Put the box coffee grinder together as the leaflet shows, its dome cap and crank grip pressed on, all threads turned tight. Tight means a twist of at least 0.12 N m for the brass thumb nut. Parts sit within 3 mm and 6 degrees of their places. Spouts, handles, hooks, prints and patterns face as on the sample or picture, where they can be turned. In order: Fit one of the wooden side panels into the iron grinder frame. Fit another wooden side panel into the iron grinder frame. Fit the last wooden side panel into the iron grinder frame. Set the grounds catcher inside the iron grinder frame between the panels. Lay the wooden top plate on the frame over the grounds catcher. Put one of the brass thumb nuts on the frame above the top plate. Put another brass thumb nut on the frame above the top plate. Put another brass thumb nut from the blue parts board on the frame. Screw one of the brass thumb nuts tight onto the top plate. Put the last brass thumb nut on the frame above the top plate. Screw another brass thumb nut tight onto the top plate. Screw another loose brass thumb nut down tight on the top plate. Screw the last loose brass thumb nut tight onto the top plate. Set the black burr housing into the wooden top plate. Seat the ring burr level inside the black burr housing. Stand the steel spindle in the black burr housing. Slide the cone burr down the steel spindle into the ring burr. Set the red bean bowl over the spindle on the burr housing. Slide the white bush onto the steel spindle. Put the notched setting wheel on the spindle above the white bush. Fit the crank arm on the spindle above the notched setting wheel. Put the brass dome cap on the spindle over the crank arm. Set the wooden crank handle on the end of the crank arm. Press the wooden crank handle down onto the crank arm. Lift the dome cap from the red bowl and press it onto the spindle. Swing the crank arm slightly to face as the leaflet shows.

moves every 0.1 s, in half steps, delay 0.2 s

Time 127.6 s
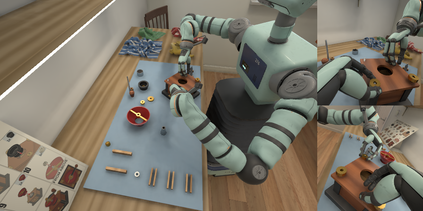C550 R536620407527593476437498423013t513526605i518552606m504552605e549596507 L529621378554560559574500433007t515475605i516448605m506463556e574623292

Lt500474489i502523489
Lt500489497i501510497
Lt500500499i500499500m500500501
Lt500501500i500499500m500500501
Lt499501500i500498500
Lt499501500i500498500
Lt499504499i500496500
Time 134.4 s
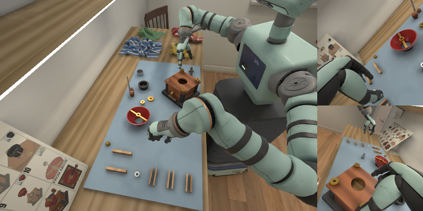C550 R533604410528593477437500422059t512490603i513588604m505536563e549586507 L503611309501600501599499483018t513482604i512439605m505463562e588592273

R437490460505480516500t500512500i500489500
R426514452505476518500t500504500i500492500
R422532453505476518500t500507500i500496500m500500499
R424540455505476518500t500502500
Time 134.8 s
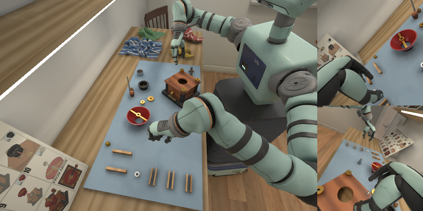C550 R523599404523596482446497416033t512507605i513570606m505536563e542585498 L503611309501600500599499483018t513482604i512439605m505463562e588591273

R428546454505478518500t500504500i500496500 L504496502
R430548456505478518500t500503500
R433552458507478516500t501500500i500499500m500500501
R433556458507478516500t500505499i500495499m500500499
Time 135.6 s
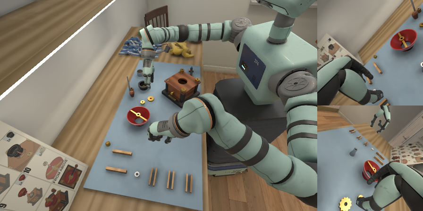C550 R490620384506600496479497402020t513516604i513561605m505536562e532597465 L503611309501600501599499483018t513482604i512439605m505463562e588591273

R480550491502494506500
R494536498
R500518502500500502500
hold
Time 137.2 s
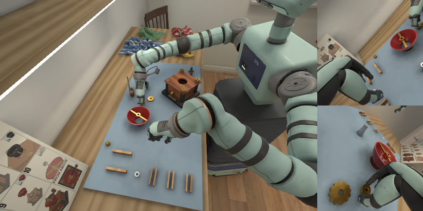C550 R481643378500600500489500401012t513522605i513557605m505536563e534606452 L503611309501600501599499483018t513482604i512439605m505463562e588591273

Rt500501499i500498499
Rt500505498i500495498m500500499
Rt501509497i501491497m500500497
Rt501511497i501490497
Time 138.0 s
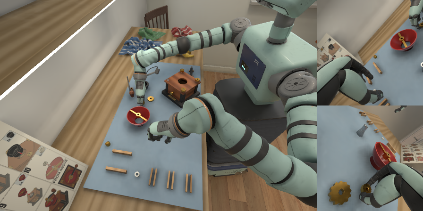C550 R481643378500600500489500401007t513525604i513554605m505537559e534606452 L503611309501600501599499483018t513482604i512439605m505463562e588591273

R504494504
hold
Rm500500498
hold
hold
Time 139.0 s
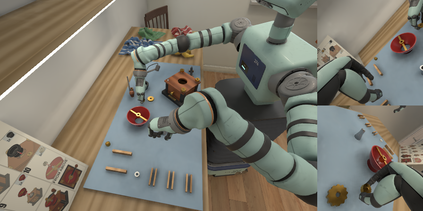C550 R482637379500600500488500401008t513525604i513554605m505538553e533604453 L504606311502600502598498482014t512479604i513442605m505463562e587590274

R553418534498524500500 L541474589522516485500
R565426540498528500500 L543486595524518485500t501497499i501505499e476506513
R571436542500532500500 L543496597524518485500t501486496i502515495m500500498e472518515
R574448544500534500500 L543502595526516487500t500498500i500502500m501500500
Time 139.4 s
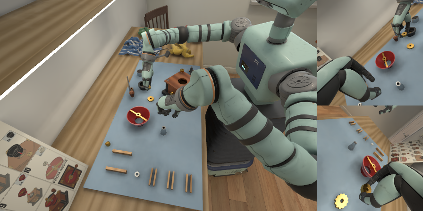C550 R491620384499600500473499404008t513525604i513554605m505538553e532598465 L512599328512598515595492471007t513475604i513447605m505463562e584585276

R574462544498534498500 L543506595528516487500t500491497i501508497m500500499
R567486540498532498500 L543510595528516487500t500506502i499492502m500500501
R557512534500526498500 L543514595528516489500t500505502
R535524521500516498500 L543516595528516489500
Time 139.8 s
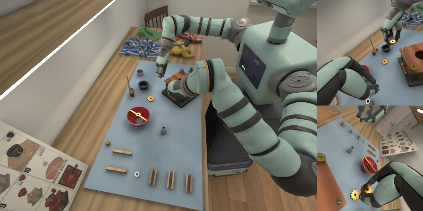C550 R507610393498600499449498414008t513525604i513554605m505538553e535589481 L522600349525592531590490458000t513467602i514456603m505463561e579589278

R514528510 L543518593528516489500
R504518502 L541524591528514491500e473564531
R502504500 L541530591528512491500
L541540585528512491500
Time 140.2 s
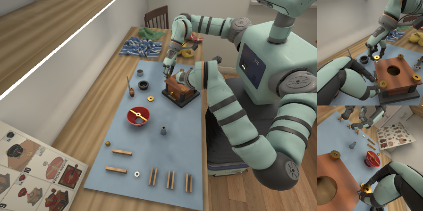C550 R513616397498600499441498419008t513525604i513554605m505538553e537589488 L531604370536582544583492445005t513473605i513448605m505463562e574597282

L537548575526510493500
L526552551516506497500
L515552528508504498500
L506538512
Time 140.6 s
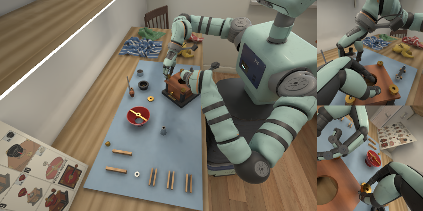C550 R513616397499600499441498419008t513525604i513554605m505538553e537590488 L539613388545570555578499438005t513473605i513448605m505463562e570613290

L502524502502500500500
L502516500
L502512500
R502498502500502500500 L502512502t497500500
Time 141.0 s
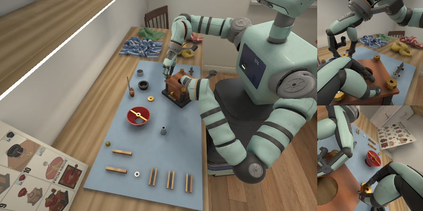C550 R513616397499600499441498419008t513525604i513554605m505538553e537590488 L540621390546568557578500437005t514473605i513448605m505463562e572621292

Li499499501
Li498499501
Lt495501499
Lt495500499
Rt500509497 Lt494500499i498497501
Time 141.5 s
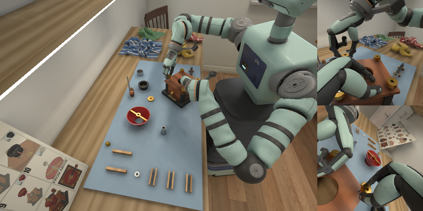C550 R513616397499600499440498420008t513525604i513554605m505538553e537590488 L540621390546568557578501437005t516473605i514449605m505463562e573622292

R500496498 Lt494500499
Li497496501
Lt493500500
Lt495501500i498498501
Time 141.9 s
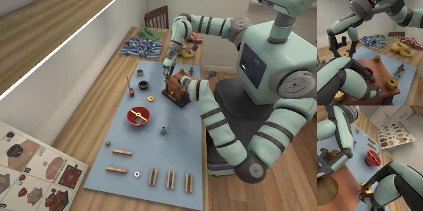C550 R513616397499600499440499420008t512525604i513554605m505538553e537590488 L540621390546568558578501437005t515474604i514450605m505463562e573622292

L504512500t498496499i500504499m500500499
Lt500490497i502509497m500500497
Lt499491498i501508497
L506514500t499495499i500507498m500500497
L506512500i499503499m500500497
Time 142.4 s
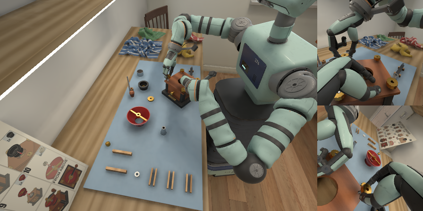C550 R513616397499600499440499420008t512525604i513554605m505538553e537590488 L540621390546568558578501437002t514471603i514450605m505463561e573622292

Lt498500500i500501500
Lt498502501i499499501m500500497
Lt498503501i499498501
Lt497504501i498497501m500500499
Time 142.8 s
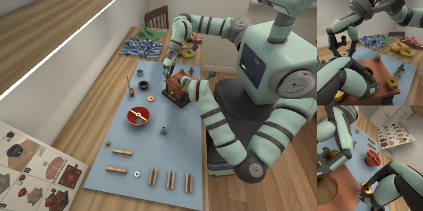C550 R513616397499600499440498420008t512525604i513554605m505538553e537590488 L540621390546568557578501437000t516467602i515455603m505463557e573622292

R500500500 L506514500t497505501i498496501m500500501
R500504498498500500500 L506516500i498495502m500500502
R500506498 Lm500500503
R500506498498500498500 Li499496502
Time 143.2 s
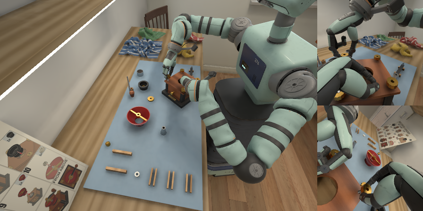C550 R513617397499600499440498420008t512525604i513554605m505538553e537590488 L540621390546568558578501437000t515467602i514454603m505463556e573622292

R500508498
R502508500
R502504500 L506516500i498495502
Lt497505502m500500501
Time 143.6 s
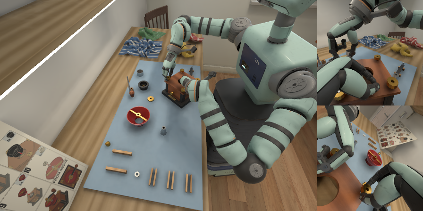C550 R513618397500600497440498420008t512525604i513554605m505538553e537592488 L540622390546568558578501437000t516467602i515455603m505463559e573622292

hold
Li498494502
Lm500500501
R500498500500508500500
R500498500500522500500
R502496500500540500500
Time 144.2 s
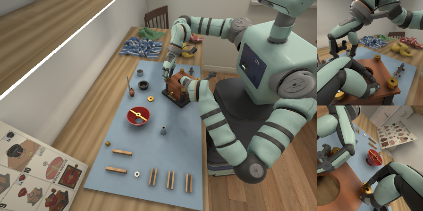C550 R513619397499600498440498420008t512525604i513554605m505538553e537592488 L540622390546568558578501437000t516467603i515454603m505463560e573622292

R502496498500560500500 Lm500500501
R500496498500560502500t502509498
R500496500500544502500
R500498500500526500500t501505499i501495499
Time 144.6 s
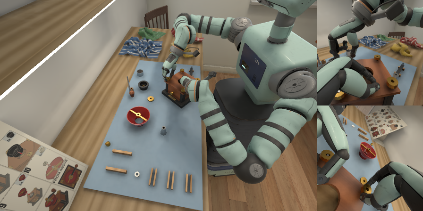C550 R513620397499600498424498436008t512525604i513554605m505538553e536587485 L540622390546568558578501437000t516467603i515454603m505463560e573622292

Rt500501500i500501500
R502496500t500499500
Rt500499500i500502500
Rt500498500i500502500
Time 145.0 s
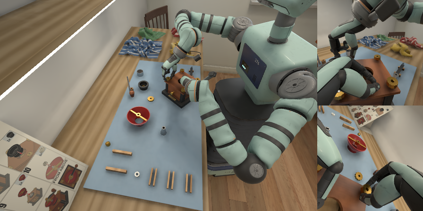C550 R513619397498600498408497460009t512524604i513554605m505538553e535583482 L540622390546568558578501437000t516467603i515454603m505463561e573622292

R500498500t500497500i500503500
hold
Rt501497500i500503500m500499504
Rt501497500m500500505
Rm500500506
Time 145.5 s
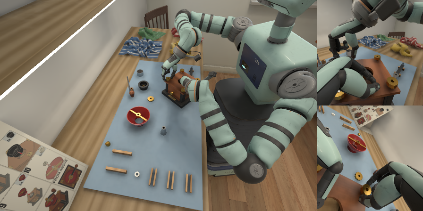C550 R513619397498600498408497460014t511521604i513558605m505538553e535583482 L540622390546568558578501437000t516467603i515454603m505463561e573622292

R498498498502500498500i500501500m500500505
R492496496504500496500m500500504
R490496490504496498500m500499503
R493498482502490500500m500500502
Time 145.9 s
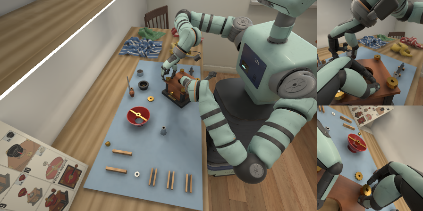C550 R512619397499600499408499460017t512519604i513560605m505537560e535583481 L540622390546568558578501437000t516467603i515454603m505463561e573622292

R495498476500486500500
R491498478500484500500t502503500
R487500480500484500500
R481500485498484500500t501507500
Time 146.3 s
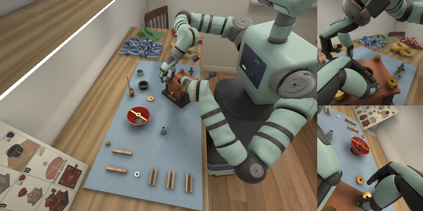C550 R511619393500600500412500453022t512514605i513560605m505537562e534583478 L540622390546568558578501437000t516467603i515454603m505463561e573622292

R478498491498484500500
R474498501500484502500t498507499
R478500513500484502500t497504499e502524512
R491498522500484500500
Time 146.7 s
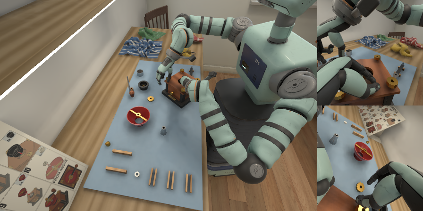C550 R507619390500600500418500442017t516519605i513560605m505537562e533586477 L540621390546568558578501437000t516468603i515454604m505463561e573622292

R503498524500484500500t499498500
R513498520500484500500t499496500
R518500513500484500500t500496501
R522500509500484500500t501494501
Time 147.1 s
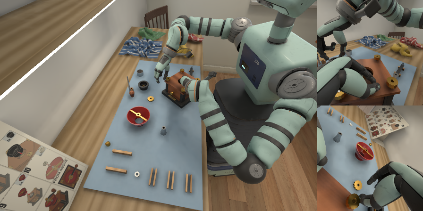C550 R505619394500600500425500434014t513522604i513560605m505537562e535590481 L540622390546568558578501437000t516468603i515454603m505463561e573622292

R524500503500484500500t502494501
R524498497500484500500t503494501
R522498489500484498500t505496501
R517498481500484498500t505498501
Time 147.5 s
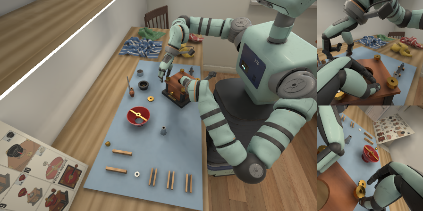C550 R509619396499600500435500424018t509518604i513560605m505537562e536591485 L540622390546568558578501437000t516469603i515454603m505463561e573622292

R511498478500486500500t505500500
R505498478500486500500t504502500
R499500478500484500500t503504500
R493500476500484500500t501505500
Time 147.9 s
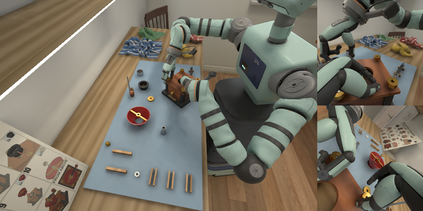C550 R513619393500600500443500418023t513513605i513560605m505537562e535592483 L540622390546568558578501437000t516468603i515454603m505463561e573622292

R485498480500484500500t500507499
R480498489498484500500t499507499
R478498501498484500500t497505499
R480498515500484500500t496502500
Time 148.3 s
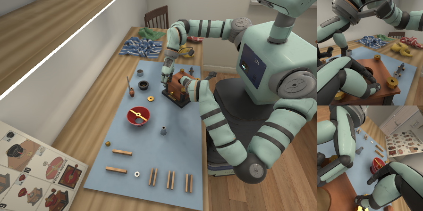C550 R511619388500600500455500411019t517517605i513560605m505537562e534594479 L540622390546568558578501437000t516468603i515454603m505463561e573622292

R491500522500484500500t497499500
R501500524500484500500
R509498522500484500500t499495500
R517498519500484500500t500494501
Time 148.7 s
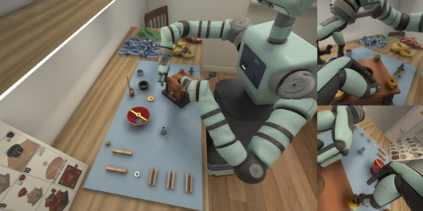C550 R507619390500600500465500406014t513522604i513560605m505537562e535596480 L540622390546568558578501437000t516468603i515454603m505463561e573622292

R520498513500486500500t501494501
R522498507500486500500t503494501
R524500501500484500500
R524500493500484500500t505499500
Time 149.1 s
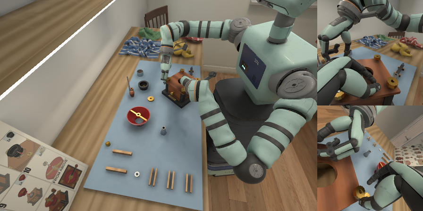C550 R510619394499600500478499402019t509517604i513560605m505537562e536597483 L540622390546568558578501437000t516469603i515454603m505463561e573622292

R520498485500488498500t505500500
R513498482502494500500t505502500
R505498478t503504500
R499498474t502506500
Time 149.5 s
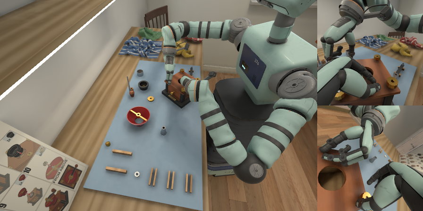C550 R515620393500600500488500401024t513512605i513560605m505537562e536598483 L540622390546568558578501437000t516469603i515454603m505463561e573622292

R491498476t500507500
R479500481t498507500
R474500493t496505499
R472498509 L504518500
